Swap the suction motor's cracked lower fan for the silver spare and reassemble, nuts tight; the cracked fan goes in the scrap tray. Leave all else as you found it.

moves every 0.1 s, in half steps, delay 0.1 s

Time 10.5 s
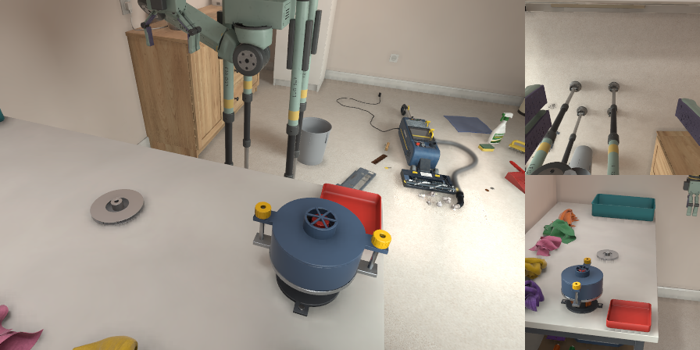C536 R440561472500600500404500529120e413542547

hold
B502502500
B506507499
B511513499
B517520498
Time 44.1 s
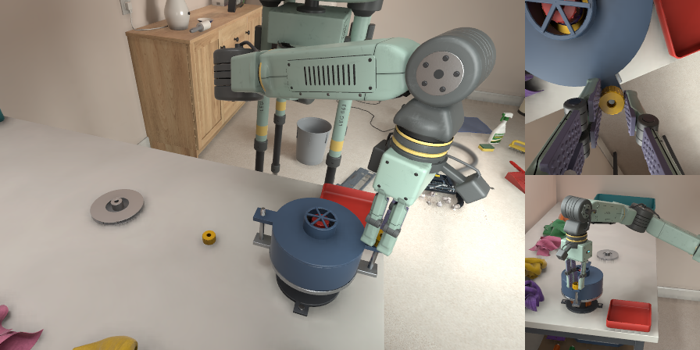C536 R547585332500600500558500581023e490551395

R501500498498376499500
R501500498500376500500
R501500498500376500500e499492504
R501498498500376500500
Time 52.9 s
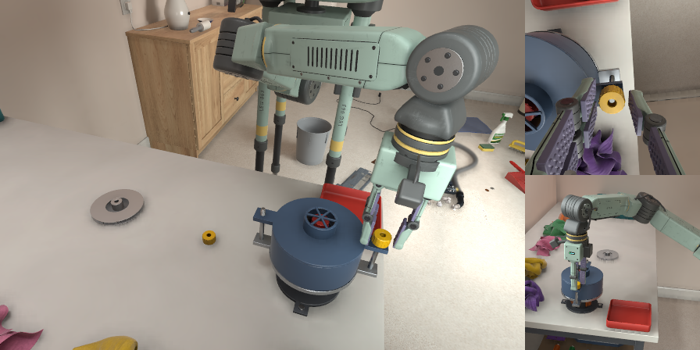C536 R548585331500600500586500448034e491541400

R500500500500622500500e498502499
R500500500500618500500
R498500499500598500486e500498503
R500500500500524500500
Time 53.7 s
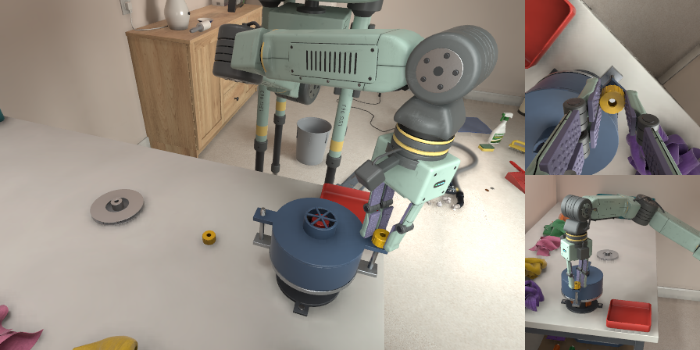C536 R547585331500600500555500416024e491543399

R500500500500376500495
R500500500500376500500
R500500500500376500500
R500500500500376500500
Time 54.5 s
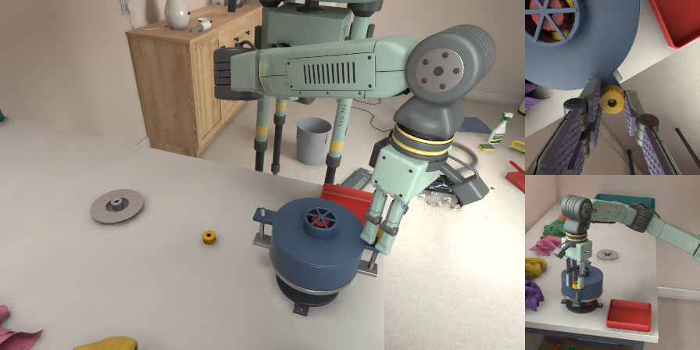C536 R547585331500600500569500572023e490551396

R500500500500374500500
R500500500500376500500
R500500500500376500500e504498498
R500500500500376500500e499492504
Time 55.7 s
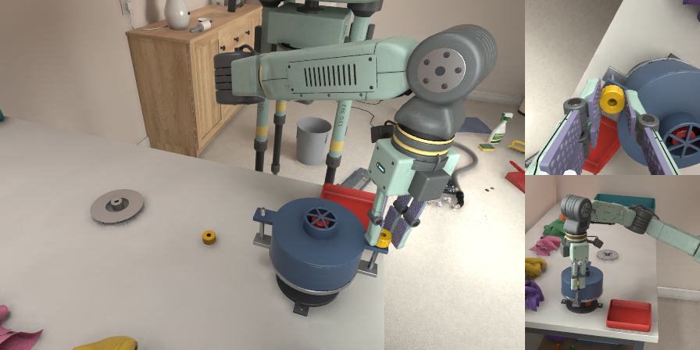C536 R547585331500600500405500469023e490552395

hold
hold
hold
R500500500500542500510
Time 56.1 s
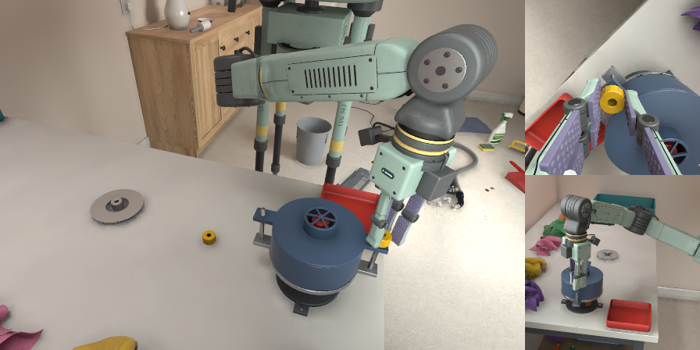C536 R547585331500600500413500451023e490553395

R500500500500586500500
R500500500498612499500
R500500500500618500500
R500498500500624500500
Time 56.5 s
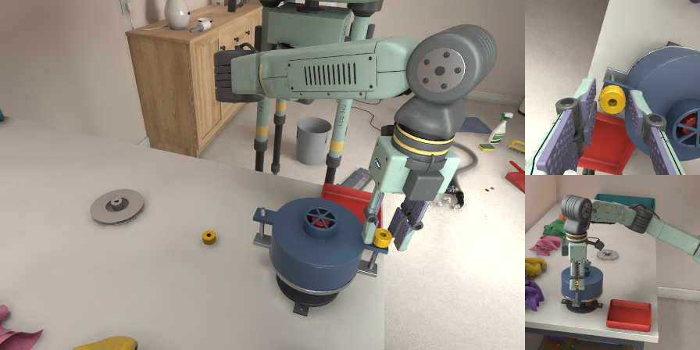C536 R547585331500600500400500509034e490552395

R502498501500626500500
R500500500500624500500
R500500500498624499500e499474512
R500500500500624500500
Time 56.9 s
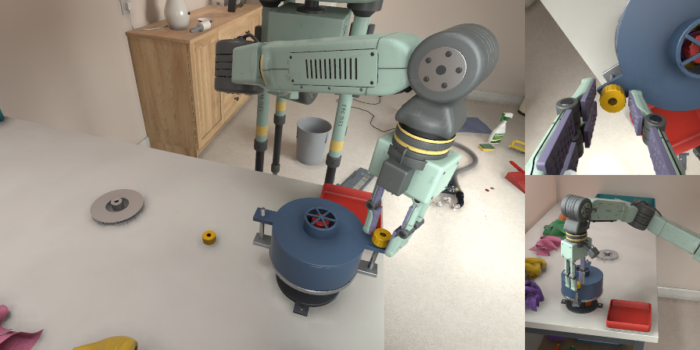C536 R548585331500600500445500584034e490548397

R499498502500626500500
R500500500500626500500
R498500499498624499500
R500500500498624499500e500486507
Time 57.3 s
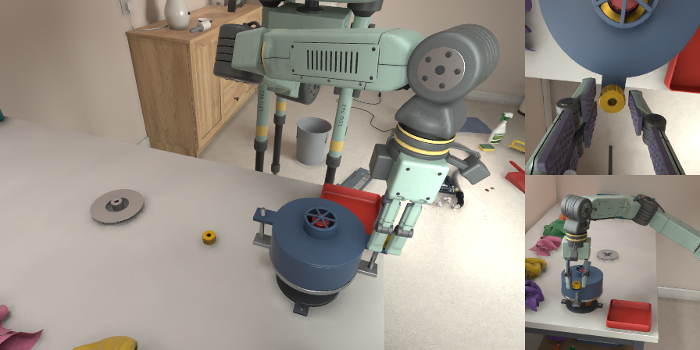C536 R547585331500600500531500595034e491543399

R500500500500626500500e499498502
R500502500500624500500
R500500500500624500500e500500500
R500498500500624500500e500502500
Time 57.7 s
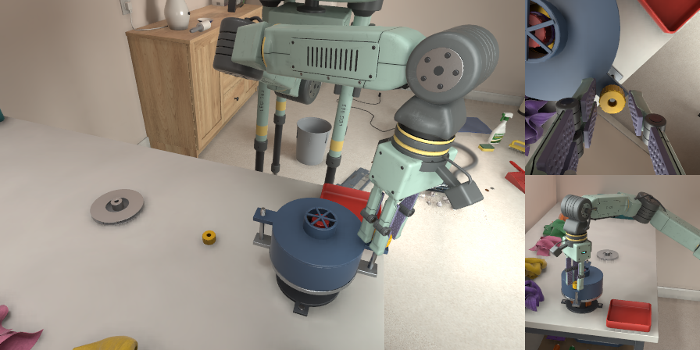C536 R547585331500600500594500535034e491541400

R500500500500626500500e500500500
R500502500500626500500e500500500
R500500500500626500500
R500500500500624500500e498504499
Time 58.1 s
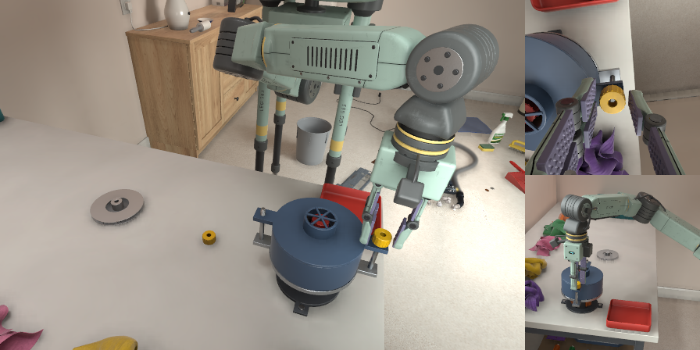C536 R547585331500600500586500449034e491541400

R500498500500624500500
R500500500500616500500e500502500
R500500500500598500486e498510496
R500500500500522500500
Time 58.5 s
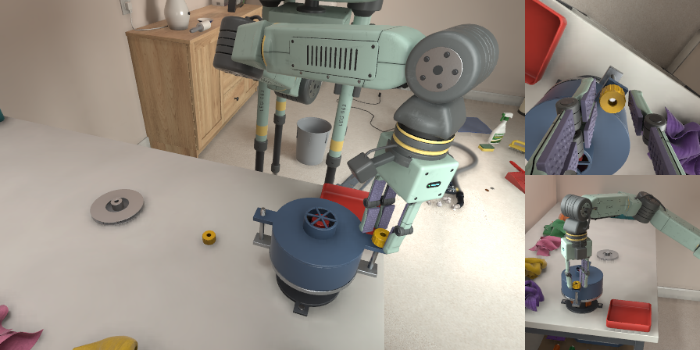C536 R547584331500600500517500401033e491540400

R500500500500442500500
R500500500500396500500
R502500501500380500500
R502500501500374500500
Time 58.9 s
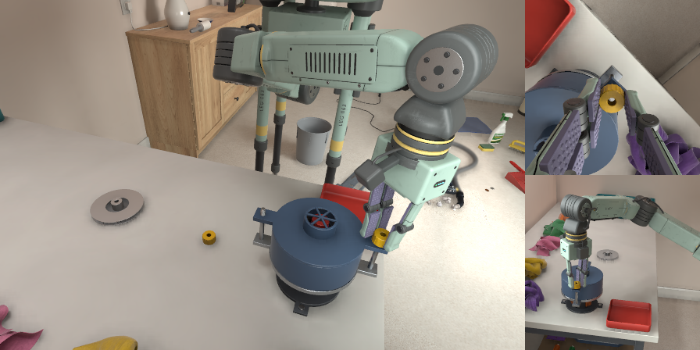C536 R547585331500600500555500416024e490544398

R500500503500374500495
R500500503500374500500
R499500502500374500500
R499500502500374500500e500524490
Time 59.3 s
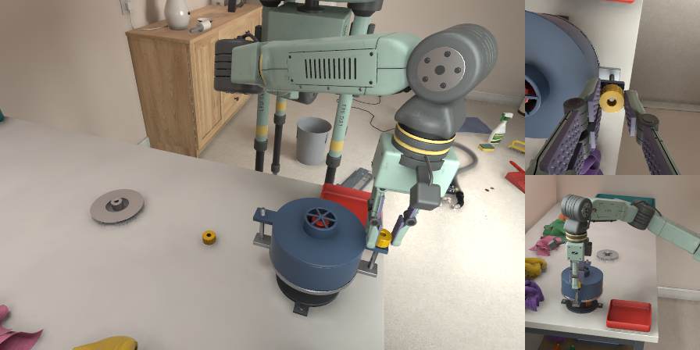C536 R548584331500600500600500491024e490548397

R499500502500374500500
R499498502500374500500e501508496
R499498502500374500500e502490501
R500498500500376500500
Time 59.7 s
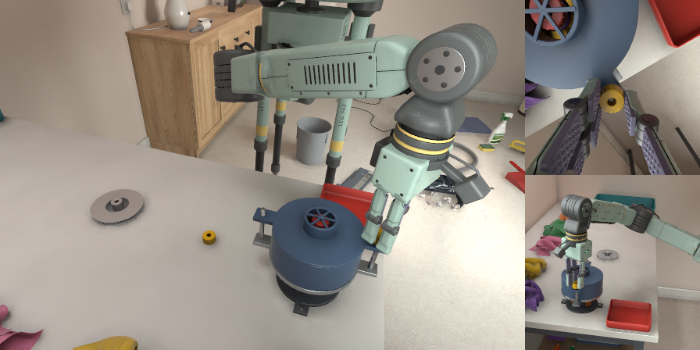C536 R548584331500600500569500572023e490551395

R498498499500374500500
R498498499499376502500e503494500
R498498499499374502500
R498498499500374500500
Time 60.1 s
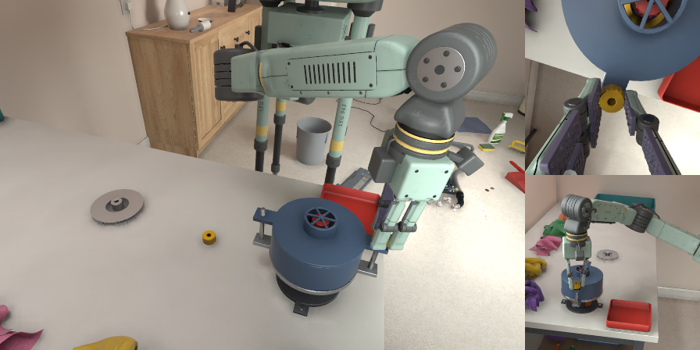C536 R548584332500600500487500599023e490551396

R498496499500374500500
R500496497500376500500e503490502
R501498498500374500500
R501498498498378499500e499496502
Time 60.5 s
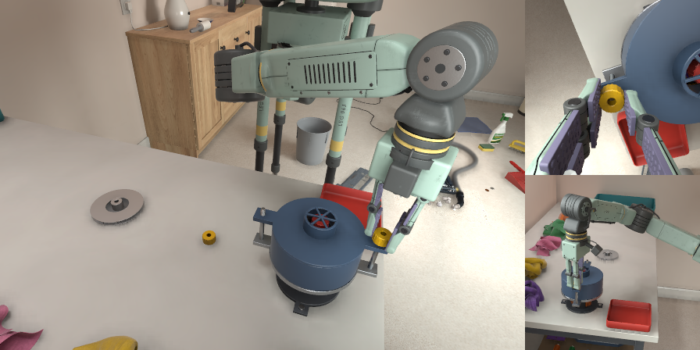C536 R547584331500600501414500551023e490551395

R500500500498378499500
R500498500499382502500
R501498498499394502500
R501498498500436500500
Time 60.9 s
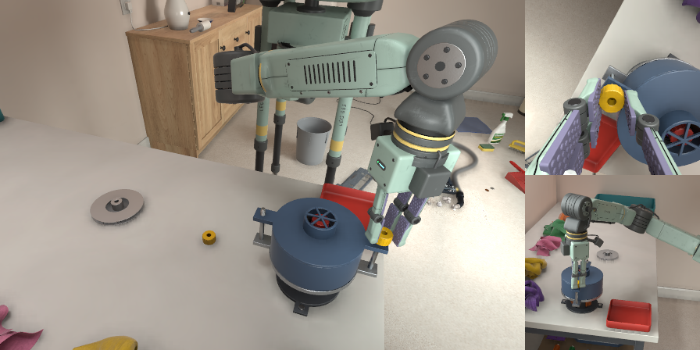C536 R547584331500600500405500468023e490552395

hold
R500500500500496500500
hold
R500498500500504500500
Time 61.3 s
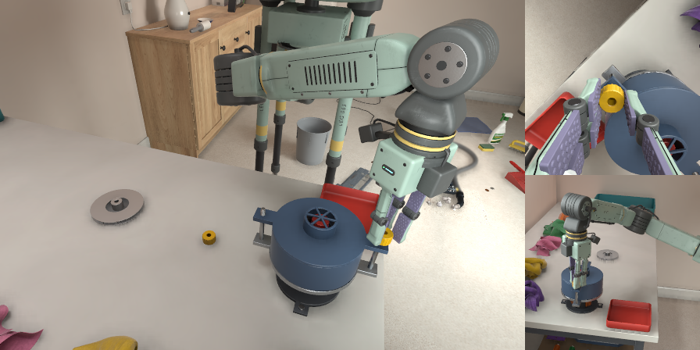C536 R547583331500600500413500450023e491553395

R500482500500526500500
R498466503500552500500
R475462516500578500500
R444468531500596500500
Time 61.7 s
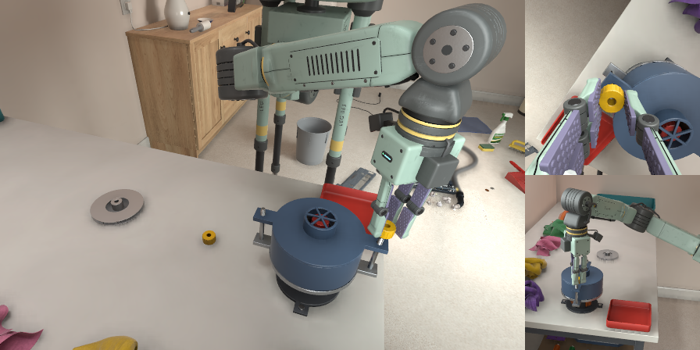C536 R547579332500600500403500474023e491550395

R409482551498604499500
R382494567500608500500
R371508575501606498500
R369520577504606498500
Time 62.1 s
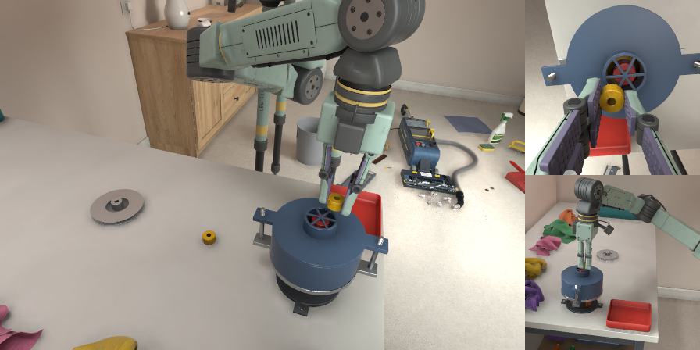C536 R527576343500600499412500547023e476546407

R371530575503606500500
R373538572503604500500
R375550573502606501500
R379560571500606500500
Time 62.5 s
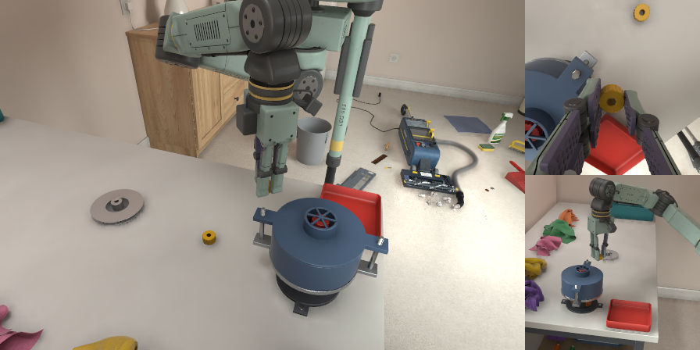C536 R500583359500600500469500595023e456546429

R389574564500604500500
R400588557501604498500
R425596543501604498500
R447596530500606500500
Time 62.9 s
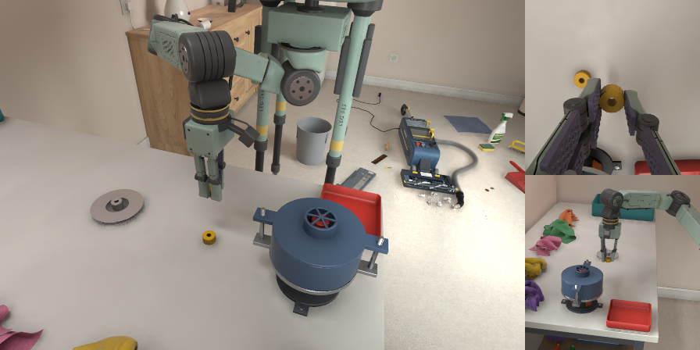C536 R477599372500600500544500590023e445550453

R470582517500606503500
R487564508500602500500
R496540502500588500500
R499520502500568500500
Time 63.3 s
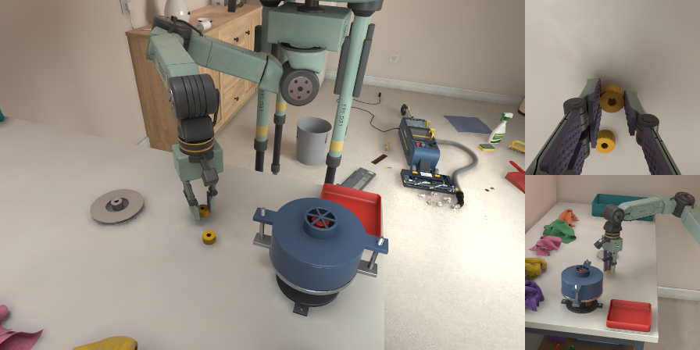C536 R471616375500600500593500537023e443552461

R500508500500542500500
R500502500500516500517
hold
hold
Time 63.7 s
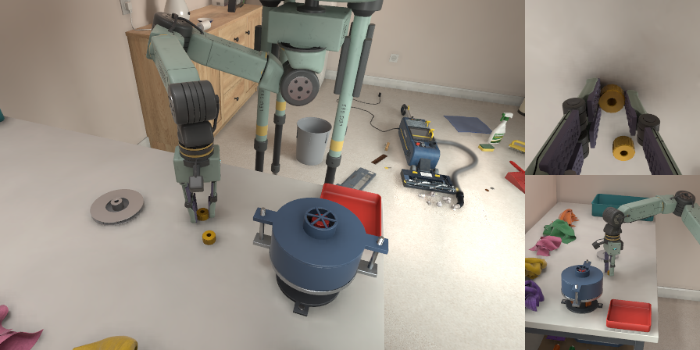C536 R471617375500600500599500512028e443550461

hold
hold
hold
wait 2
R500486500500504500500
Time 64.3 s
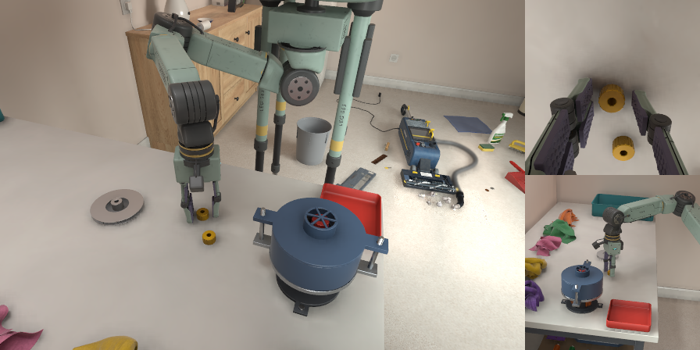C536 R471617375500600500599500513041e443550461

R503468500500508500527e502494501
R514432491500512500500e504492491
R527402480500516500500e509490472
R553388462500516500500e522470447
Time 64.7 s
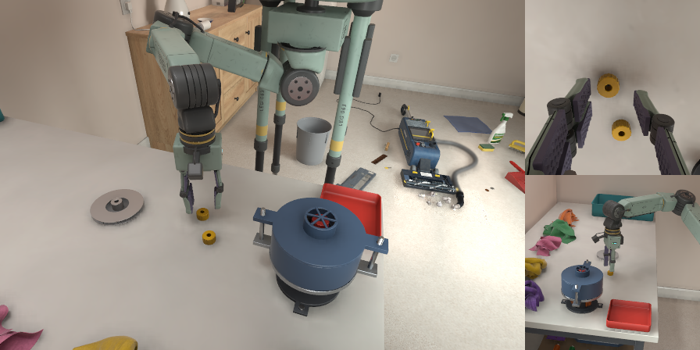C536 R473607374500600500600500506048e444549460

R577392448500516500500e538450426
R594404435500516500500e543466402
R604414428500516500500e552474391
R608434426500516500500e563470393
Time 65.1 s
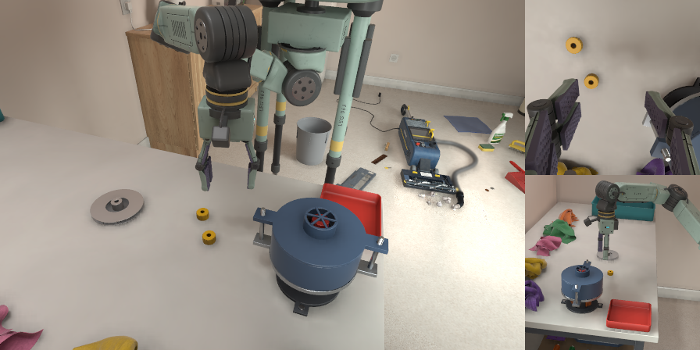C536 R490585363500600500600500494068e450542446

R615444421500516500500e577468395
R617458421500516500500e579494389
R611476423500516500500e580504397
R590504437498516499500e565506424
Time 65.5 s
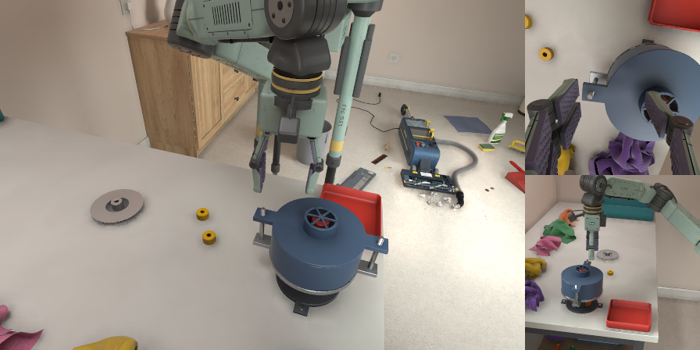C536 R514574346500600501598500482068e466538423

R562530457497516500500
R530548477497514500500
R509552492498510499500
R500540500498506499500
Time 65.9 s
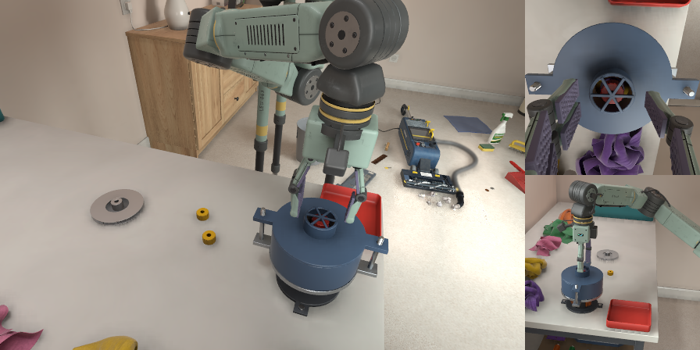C536 R525581338500600500596500472068e476540411

R497526500
R500512500
hold
hold
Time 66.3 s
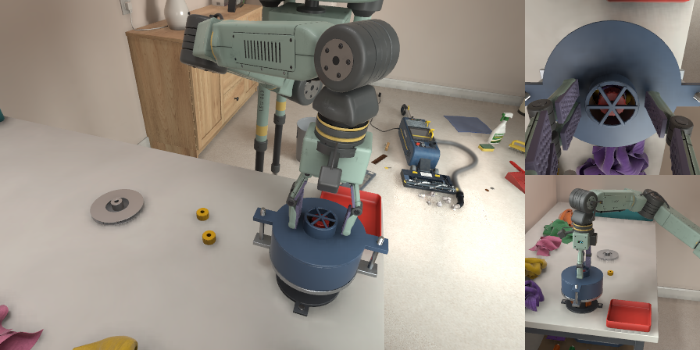C536 R525586338500600500595500470068e474542411

hold
R500500500500500500476
hold
hold
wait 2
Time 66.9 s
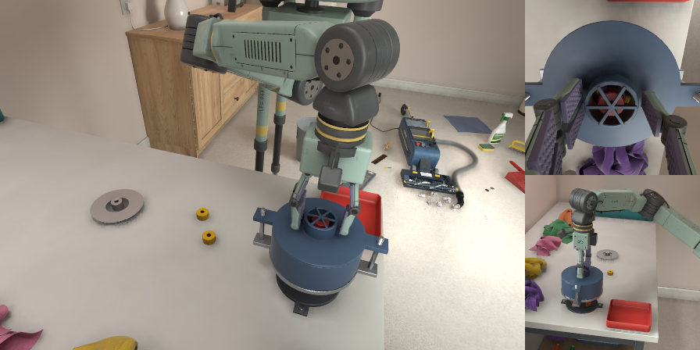C536 R525586338500600500595500470057e474542411

hold
hold
hold
R500500500500500500490
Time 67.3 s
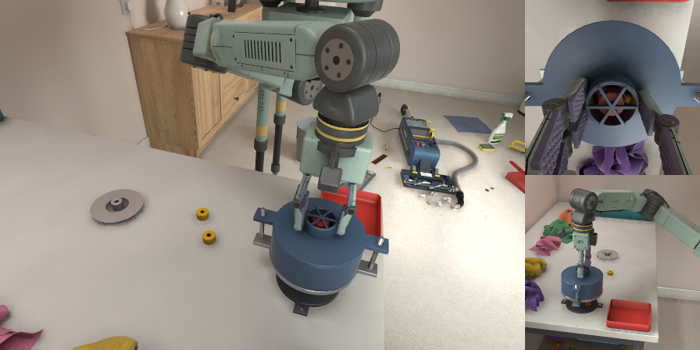C536 R525586338500600500595500470051e474542411

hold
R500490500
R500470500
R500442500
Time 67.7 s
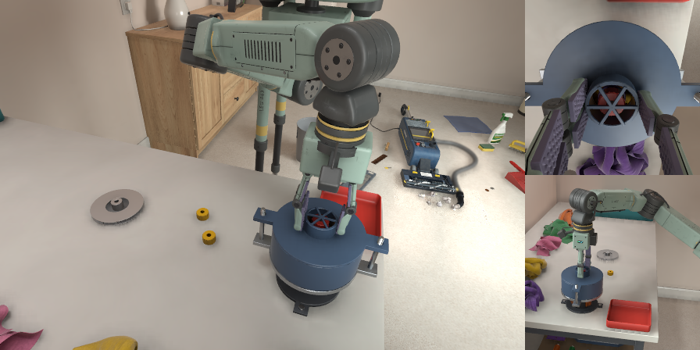C536 R525585338500600500595500470050e474542411

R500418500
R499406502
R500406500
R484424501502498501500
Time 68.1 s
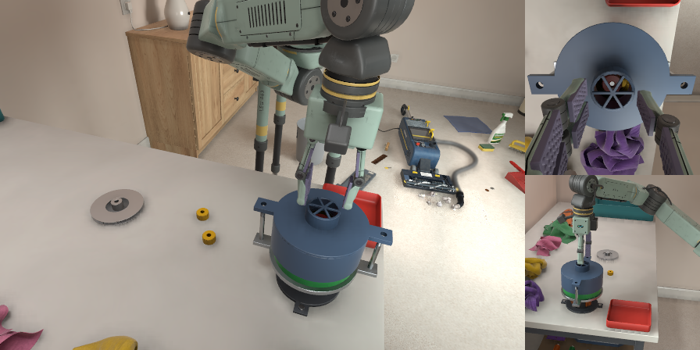C536 R525570338500600499595499470051e478535411

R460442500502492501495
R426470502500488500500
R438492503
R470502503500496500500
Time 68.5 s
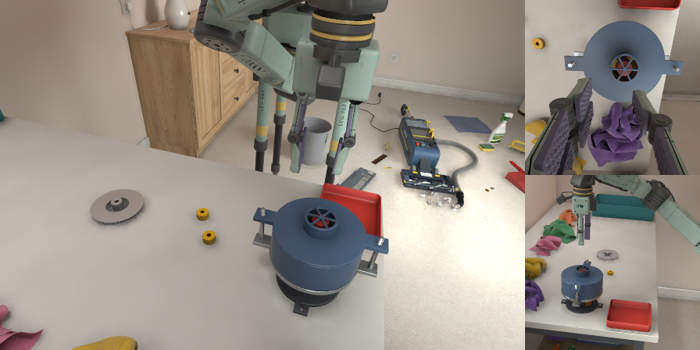C536 R517557339500600500597500475044e480531413

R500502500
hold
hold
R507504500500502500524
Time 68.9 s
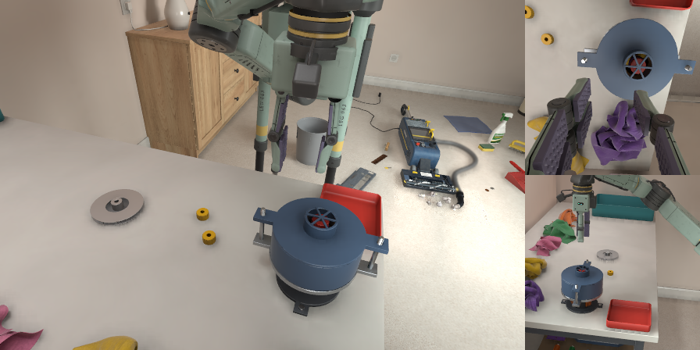C536 R514557339500600500597500477044e478532414

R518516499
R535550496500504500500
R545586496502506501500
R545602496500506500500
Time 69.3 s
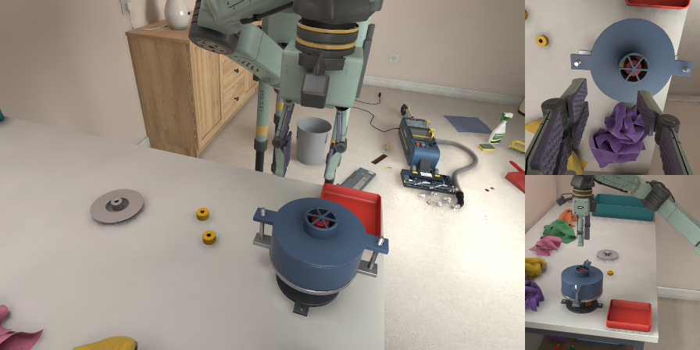C536 R517562339500600500597500475055e478533413

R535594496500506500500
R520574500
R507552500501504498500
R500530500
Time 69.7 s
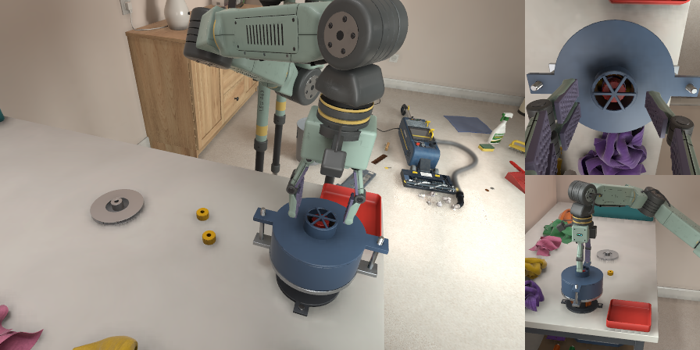C536 R525581338499600501596501471068e476540411

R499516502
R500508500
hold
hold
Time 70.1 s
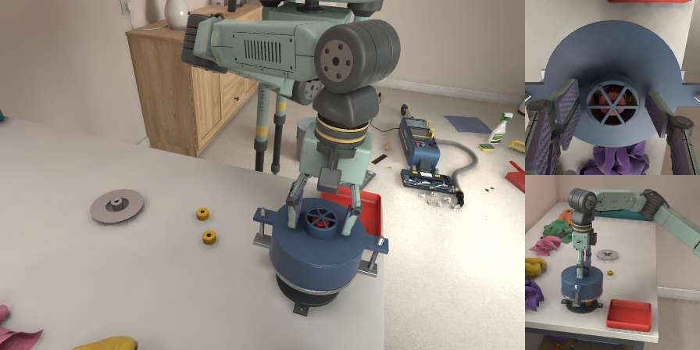C536 R525586338500600501595500470068e474542411

hold
R499500502497500500491
R500500503497500500476
hold
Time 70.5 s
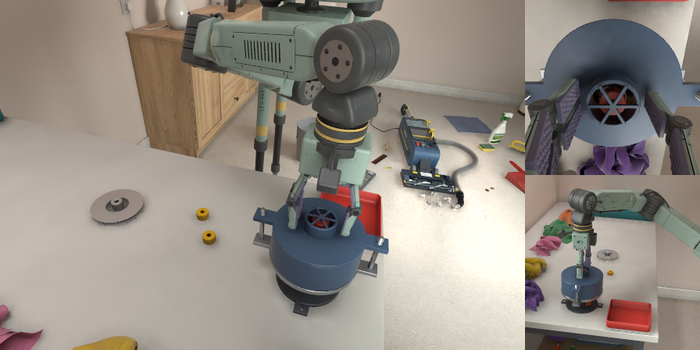C536 R525586338500600500595500470064e474542411

hold
hold
hold
hold
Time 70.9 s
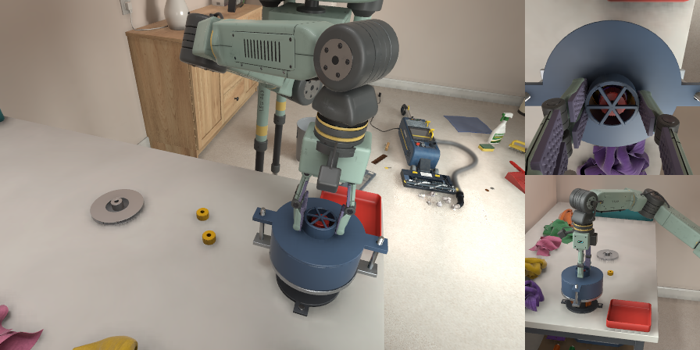C536 R525586338500600499595500470051e474542411

hold
R500500500500500500490
R500496500
R500480500
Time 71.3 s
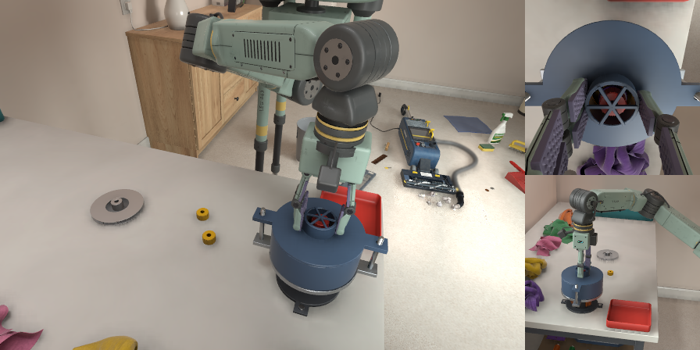C536 R525586338500600499595500470051e474542411

R500456500
R502430501
R502410501
R500404500
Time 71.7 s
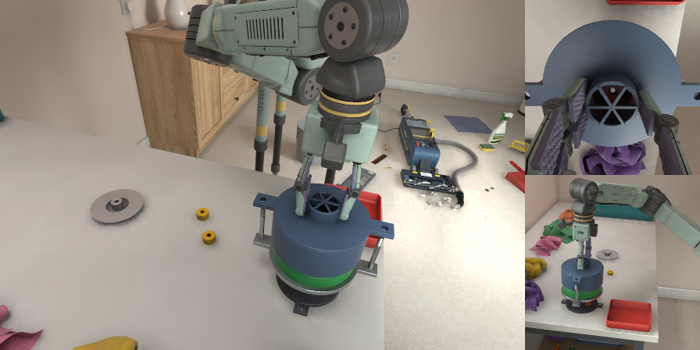C536 R525575339500600499595500470050e476538411

R496408499
R473432502500496500500
R443456502500490500500
R400484503500484500500
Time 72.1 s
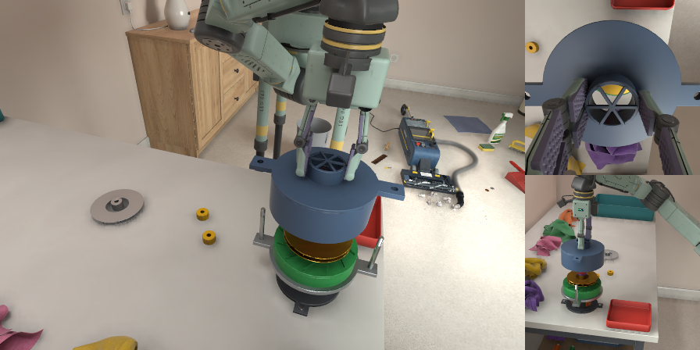C536 R521559339500600500596500472050e481531412

R372508504500482500500
R354528505500480500500
R356538505500480500500
R359546504500480503500
